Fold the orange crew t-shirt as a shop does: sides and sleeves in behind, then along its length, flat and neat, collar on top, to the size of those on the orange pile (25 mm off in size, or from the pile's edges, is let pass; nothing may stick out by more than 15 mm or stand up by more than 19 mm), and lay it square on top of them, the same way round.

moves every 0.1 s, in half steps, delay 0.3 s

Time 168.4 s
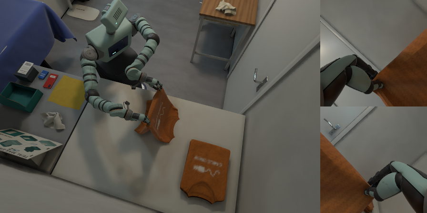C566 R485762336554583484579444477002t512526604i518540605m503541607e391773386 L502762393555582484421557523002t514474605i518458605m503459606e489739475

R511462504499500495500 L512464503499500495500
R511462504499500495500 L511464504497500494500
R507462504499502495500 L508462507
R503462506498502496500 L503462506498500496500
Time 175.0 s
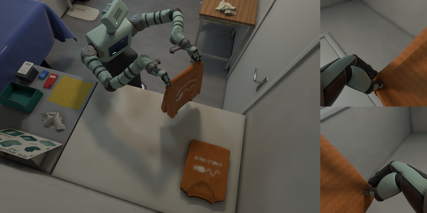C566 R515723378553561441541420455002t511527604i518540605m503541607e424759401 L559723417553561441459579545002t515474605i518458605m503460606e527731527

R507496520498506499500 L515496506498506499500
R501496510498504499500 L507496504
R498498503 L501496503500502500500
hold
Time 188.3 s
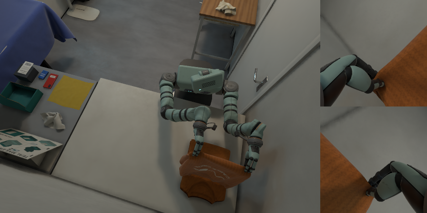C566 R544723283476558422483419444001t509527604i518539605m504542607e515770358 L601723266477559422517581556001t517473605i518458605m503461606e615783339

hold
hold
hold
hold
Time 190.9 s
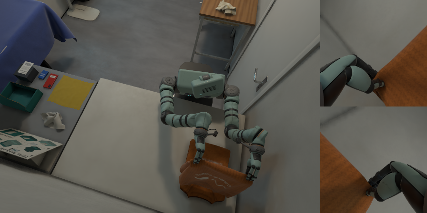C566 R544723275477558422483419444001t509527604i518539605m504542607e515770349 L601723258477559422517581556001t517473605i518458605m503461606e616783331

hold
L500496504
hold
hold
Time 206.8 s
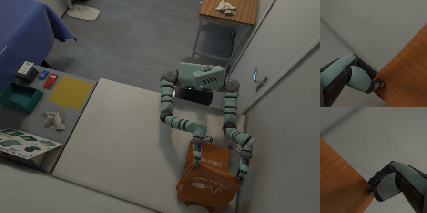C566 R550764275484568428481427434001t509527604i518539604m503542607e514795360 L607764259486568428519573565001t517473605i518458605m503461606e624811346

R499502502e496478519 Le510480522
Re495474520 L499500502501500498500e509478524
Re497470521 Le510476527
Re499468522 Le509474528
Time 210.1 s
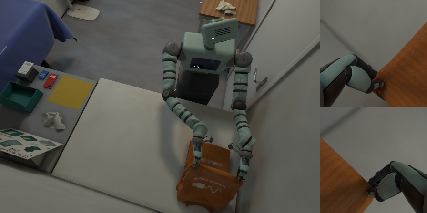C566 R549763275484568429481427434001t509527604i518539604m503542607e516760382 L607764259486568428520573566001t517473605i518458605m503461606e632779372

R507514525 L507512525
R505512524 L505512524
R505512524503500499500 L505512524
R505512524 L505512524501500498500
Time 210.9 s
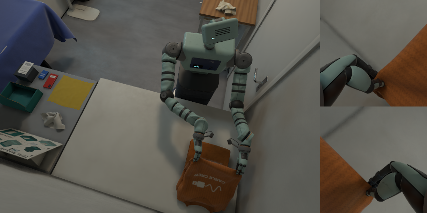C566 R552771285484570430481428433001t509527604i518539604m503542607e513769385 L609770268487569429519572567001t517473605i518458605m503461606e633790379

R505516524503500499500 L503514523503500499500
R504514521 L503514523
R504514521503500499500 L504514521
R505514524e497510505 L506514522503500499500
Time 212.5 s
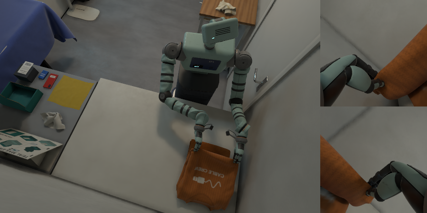C566 R557787302483573434480432430001t509527604i518539604m503542607e511784393 L614787285488573433520568570001t517473605i518458605m503461606e641805394

R503514518 L503514518503500499500e505510515
R504516521 L503514518
R505516519503502499500 L503516518
R504512516 L504512516
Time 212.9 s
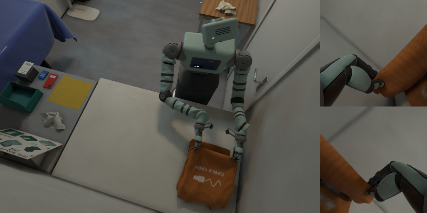C566 R558791305482574435479433429001t509527604i518539604m503542607e512787395 L615791288488574434520567571001t517473605i518458605m503461606e644807397

R500506512 L503506511
hold
hold
hold
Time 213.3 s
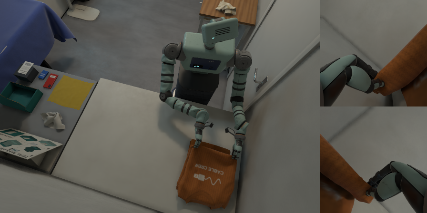C566 R560795309482575436479434428001t509527604i518539604m503542607e512791397 L616795292488574434520567572001t517474605i518458605m503461606e645810401

hold
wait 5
R500502507 L500502507503500499500
R500508512 L502510513
R501510514502498501500 L501512514t502456473
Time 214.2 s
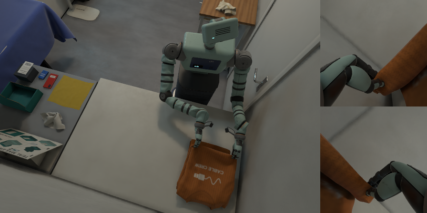C566 R559796309482575436479434428001t509527604i518539604m503542607e512791397 L616796292488574434521567572001t517473605i518458605m503461606e645810401

R501512514 L499510513
R500512512 L500510512501500498500
R500510512 L502510513
R502510513501500498500 L502510513
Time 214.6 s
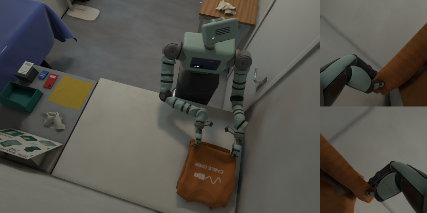C566 R560798311482575437480434427001t509527604i518539604m503542607e512792399 L617798294488575435521566572001t517474605i518458605m503461606e646811403

R502510513e499502502 L501510514503500499500
R499510513 L501510514
R499508513502500501500 L500510512
R502508513 L500510512
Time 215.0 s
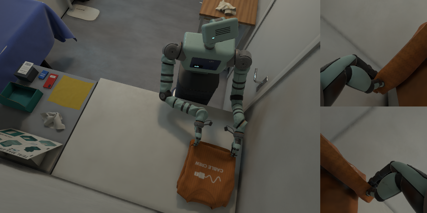C566 R560801313482576437479435427001t509527604i518539604m503542607e512794400 L617801297489576436521565573001t517474605i518458605m503461606e646812406

R502508513 L500508512
R500510512 L500508512
R500510512 L499510513
R500510512501500498500 L499510513
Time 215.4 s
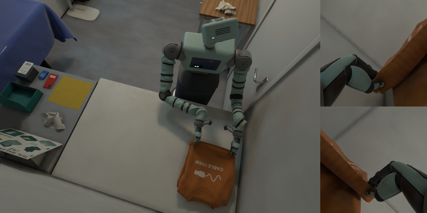C566 R561804315482576438480435427001t509527604i518539604m503542607e511795401 L618804299489576436521564574001t517474605i518458605m503461606e647814408

R500508512 L502510513
R501510514 L502510513
R501512514 L500510512
R500512512 L500512512
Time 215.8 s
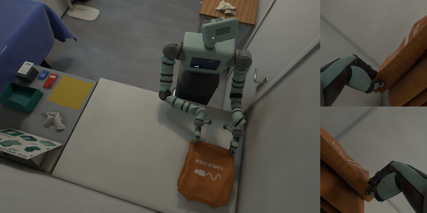C566 R561807318482577438479436426001t509527604i518539604m503542607e511797403 L618807301489576436521564574001t517474605i518458605m503461606e647815411

R500512512 L502512513
R499514513 L502512513
R499514513 L502514513
R499508509 L499510509503500499500
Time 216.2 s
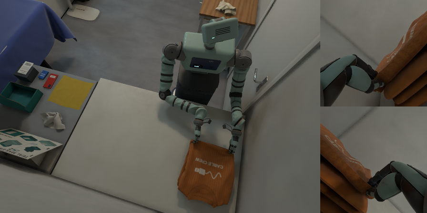C566 R561810320482576438479436426001t509527604i518539604m504542607e511799405 L618810303489576436521564573001t517474605i518459605m503461606e648816414

hold
hold
hold
L500504500
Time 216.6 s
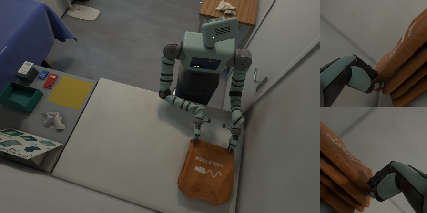C566 R562812322482576438479435427001t509526604i518539604m503541607e511801407 L619812306489576436522564573001t517474605i518459605m503461606e648817417

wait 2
R500498500502502501500t509542475i495474482e501494494 L500502500t502457475i495529481m502514490
R501494503t507531486i498485491m501492493 L500500500t500468484i497518490m501505495
R501492503t505508497i500508500m500508498 L500496500500500500500t497491496i499496499m500489499
R501492503t504493500i500519501m499517498 L501494503t495507499i500482500m500482500
R500490504t504489501i500521500m498516499 L501492505t495510500i499479500m499484500
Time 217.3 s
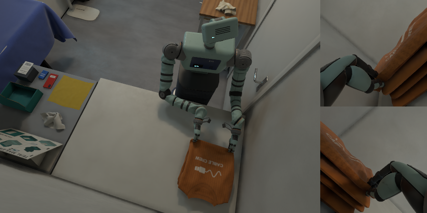C566 R562812322482576438479435427001t509526604i518539604m503541607e511800406 L619812306489576437522564574001t517474605i518459605m503461605e648817417

R499490509t502486501i499518499m498515499 L502492508t496512500i499482499m499483500
R502492513t500493501i500507500m499506500 L502492513t498507500i500493499m500492500
R503496515t500498500i500501500 L503494515i500500499m500497500
R503498518502500501500i500497500m500499500 L503496518502500501500t500500501i500503500
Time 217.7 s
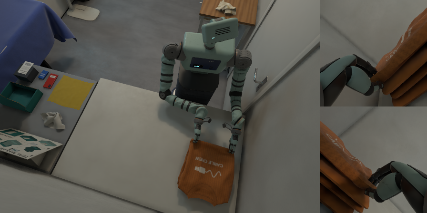C566 R562811322482577439479436426019t513524604i518555605m504555605e511800406 L619812306489577437522564574019t514477604i518444606m504446605e648817417

R504498521503500499500t500501500i500498500 L504498521503500499500i500502501
R505498524504500498500 L505498524504500498500t501498500m500501500
R507494525506500497500 L507496525506500497500
R507488525511500497500 L507488525511500497500
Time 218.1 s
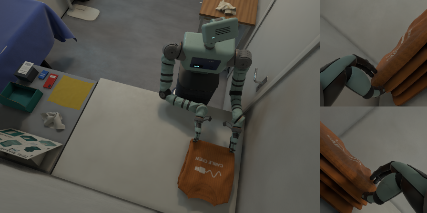C566 R562811325481577439479436426033t513517604i518562605m503562605e512802408 L619811308489577437522564574033t512484604i518437605m503438605e649818419

R505480524515500497500 L503480523515500497500
R503470515519500495500m500499500e516498496 L501468514519500495500
R499464509522500494500 L500462507522500494500
R498474503514500496500 L500474504514500496500
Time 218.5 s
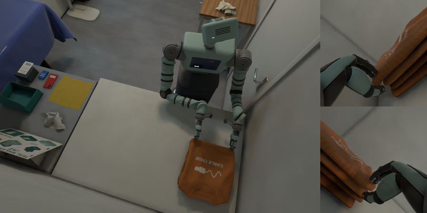C566 R564810330483581443478441423031t513518604i518561605m503561605e513804410 L621810314490580441523559577030t513482604i518439606m503439605e650818422

hold
L499494502501500498500
hold
hold
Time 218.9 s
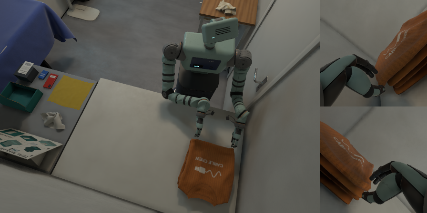C566 R565804333486588454476453415031t513518605i518561605m503561605e517804410 L622805316493587452524548584030t513482604i518439606m503439605e649816416

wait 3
R497498501 L499498502
hold
hold
R499496502
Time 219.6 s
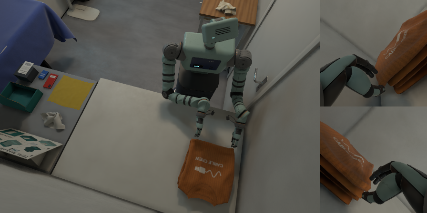C566 R565804333486588454476452415031t513518605i518561605m503560605e517804410 L622805316494588453525547584030t513482604i518439606m503439605e649816415

hold
R497488501503500499500 L497488501503500499500
R497472498508500498500 L497472498508500498500
R499462495512500495500 L494458494511500497500
R499460495515500495500 L494456494514500496500
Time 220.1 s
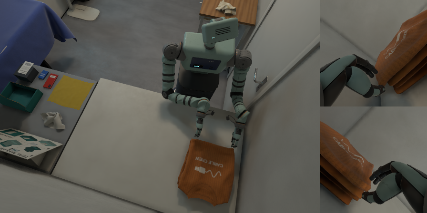C566 R565804332486588454476452415031t513518605i518561605m503560605e517804410 L622805316494588453525547584030t513482604i518439606m503439605e649816415

R496460491514500496500 L494458490514500496500
R493462484512502495500e520476477 L493458484514500496500
R492464482512502495500e512470470 L492460482514498496500
R493462480514500496500e507464465 L491462479512498495500
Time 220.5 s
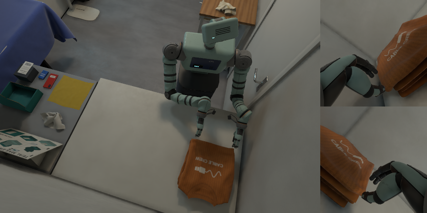C566 R564798331489592462475461412031t513518605i518561605m503560605e522802407 L621798315495591460526540588030t513482604i518439606m503439605e647813407

R492462477514498496500e501458462 L491462476512500495500
R489462471514500496500e495452460 L491462472514500496500
R488462468514500496500e492446461 L490462469514500496500
R487462470512500495500e490444462 L487462470514500496500
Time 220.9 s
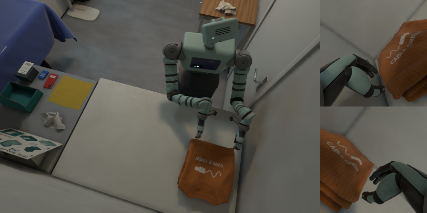C566 R563789326492596473473472408031t513518605i518561605m503560605e525796401 L620789310499596470526529592030t513482604i518439606m503439605e642806395

R489462471512500495500e489442464 L487462470512500495500
R489466471512500495500e488440465 L489464471513500494500
R489468471512500495500e487438467 L490466469514500496500
R490468469512500495500e487436470 L488468468512500495500
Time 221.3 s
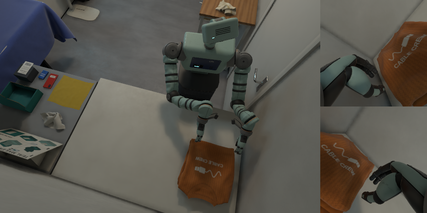C566 R561782319495599484472483405031t513518605i518561605m503560605e524784393 L617782303501598481527518595030t513482604i518439606m503439605e638796384

R488466465514500496500e497430473 L489466466515500495500
R485464462519500495500e509422475 L487462463517500494500
R489470471515500495500 L489470471514500496500
R494484487506500497500 L495484488505500499500
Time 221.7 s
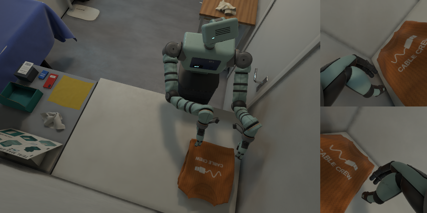C566 R559776313498600493472492404031t513518605i518561605m503560605e522771386 L616776296504599491528508596030t513482604i518439606m503439605e634783374

R497492501
hold
hold
hold
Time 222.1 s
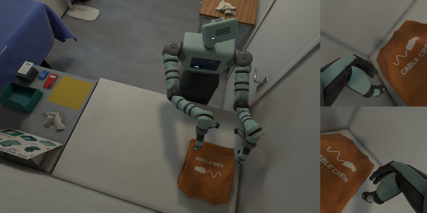C566 R557771306501600504471504404031t513518605i518561605m503560605e524759382 L614771290507600501528497596030t513482604i518439606m503439605e631770368

hold
R500498504
R499498506
hold
hold
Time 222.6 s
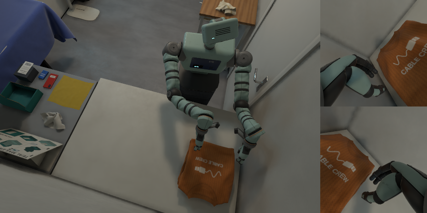C566 R557771306501600503471503404031t513518605i518561605m503560605e524759382 L614771290507600501528497596030t513482604i518439606m503439605e631770368

L498496503
R495498501t500497500i500503500m500504500
R472506493497500494500t500491500i500509500m500509500
R444514484494500487500t500486500i500514500m500514500
R432516482495500485500t500483500i500517500m500517500
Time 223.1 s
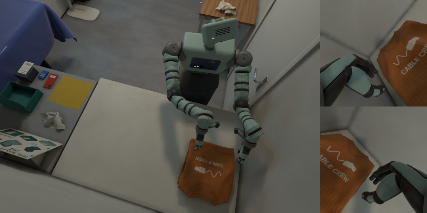C566 R557771307501600503471503404031t513517605i518561605m503560605e524759382 L614771290507600501528497596030t513482604i518439606m503439605e631770368

R430516481495500485500t500482499i500518500m500518500
R433516480493500484500t500484498i500515499m500516500
R435518481493500484500
R435518481494500487500t500495499
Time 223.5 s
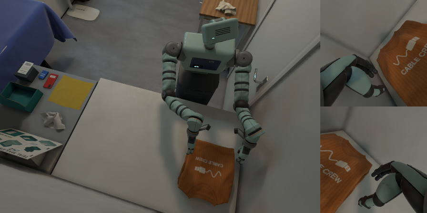C566 R546775303509600500472503404062t513502605i518577605m503577605e516763383 L614771290507600501528497596030t513482604i518439606m503439605e631770368

R433516480494500487500
R435518481493500484500
R439516481493500484500
R462508490
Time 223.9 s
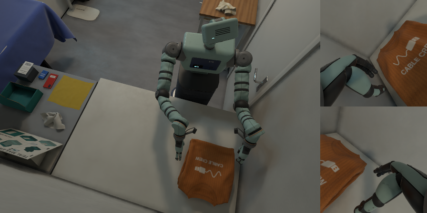C566 R532779297520598495472501404081t513490603i518589604m503589605e506766386 L614771290507600501528497596030t513482604i518439606m503439605e631770368

hold
hold
R502496504
hold
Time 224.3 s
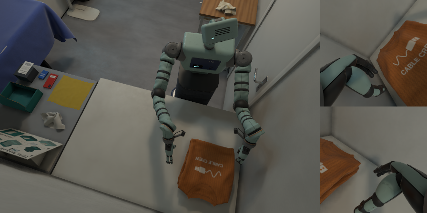C566 R521782294528596492472500404081t513490603i518589604m503590605e500768387 L614771290507600501528497596030t513482604i518439606m503439605e631770368

hold
hold
R502496504
hold
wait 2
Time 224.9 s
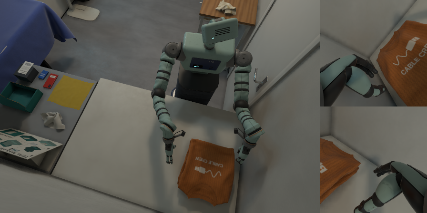C566 R521782294528596492472500404081t513490603i518589604m503590605e500768388 L614771290507600501528497596030t513482604i518439606m503439605e631770368

R501502503 L501502503
R499518502e503518495 L499518502e490518497
R499536502501500498500e503544490 L499534502501500498500e483540493
R500550500e504562489 L500548500503500499500e484556488
R501552498e503564488 L498552499e484560488
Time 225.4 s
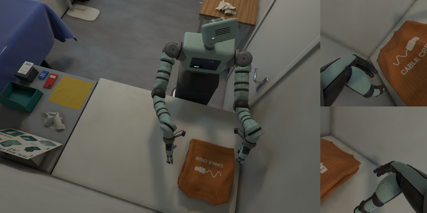C566 R522783294528596492472500404081t513490603i518589604m503590605e500768388 L614772290507600501528497596030t513482604i518439606m503439605e631771368

R502546501502500501500e503562488 L499546502e484558488
R500536504e501558487 L500536504e485552487
R501532505e501558487 L500532504e482550487
R500532504e501558487 L501532503e478550485
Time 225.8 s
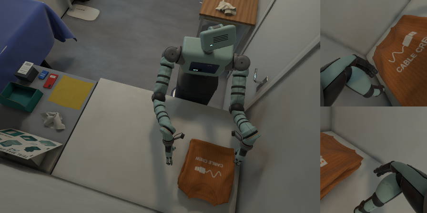C566 R522794293529595492472501404081t513490603i518589604m503590605e500781386 L614783289507600502528496596030t513482604i518439606m503439605e628782367

R501534503e499560486 L500534504e474550485
R501532503498500499500e500560484 L500532504e469548487
R500518504e501554482 L500518504498500499500e462538483
R500498507497500501500e504532484 L500500507e464518486
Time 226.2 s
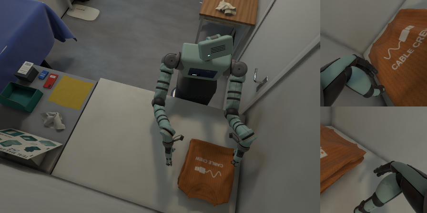C566 R522803293528596493472501404081t513490603i518589604m503590605e500795383 L614792289507600502528496596030t513482604i518439606m503439605e623795365

L500490507e481500494
Le498494499
hold
R501500503
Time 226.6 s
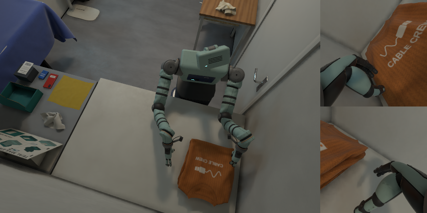C566 R522808293529595492472500404081t513490603i518589604m503590605e500807380 L614797290507600501528497596030t513482604i518439606m503439605e614804362

hold
R506508490502500504500
R511516476504500509500
R515520470504500514500
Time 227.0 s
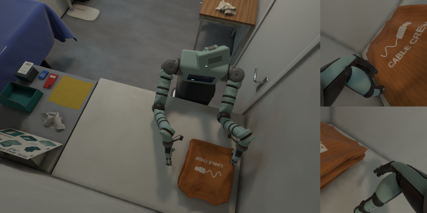C566 R522807294528595491472499404081t513490603i518589604m503590605e500806380 L614796290507600501528497596030t513482604i518439606m503439605e613803362

R517520466504500514500
R517520466502500513500
R515520465502500513500 L501498503
R521522464504500516500
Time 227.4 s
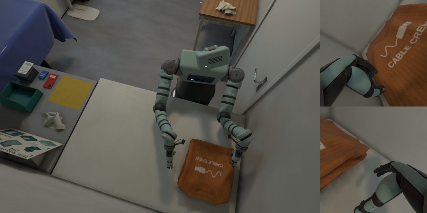C566 R523810290524597494472501404081t513490603i518589604m503590605e503803378 L614796290508600501528497596030t513482604i518439606m503439605e613803362

R532524461504500521500
R536516470502500517500
R533502487499500509500
R533496496
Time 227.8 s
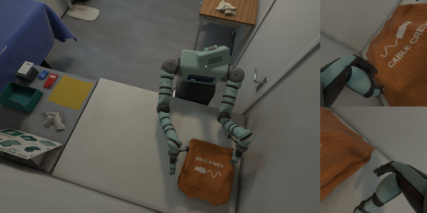C566 R527816280512599498472501404081t513490603i518589604m503590605e510794373 L614796290508600501528497596030t513482604i518439606m503439605e613803362

R530494496
R526490499
R521488503e556432500
R510490506e546440504
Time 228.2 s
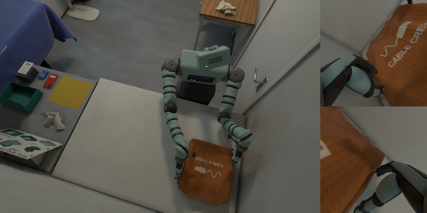C566 R534819275504600500472501404081t513490603i518589604m503590605e521783370 L614796290507600501528497596030t513482604i518439606m503439605e613803362

Re520476502
Ri501500500
hold
hold
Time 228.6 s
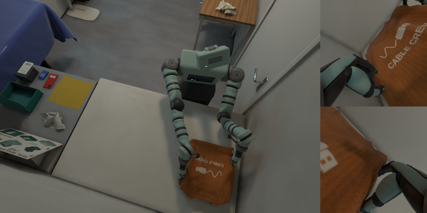C566 R539817273505600499472501404081t513490603i517589604m503590605e531770370 L614796290508600501528497596030t513482604i518439606m503439605e614803362

hold
hold
hold
hold
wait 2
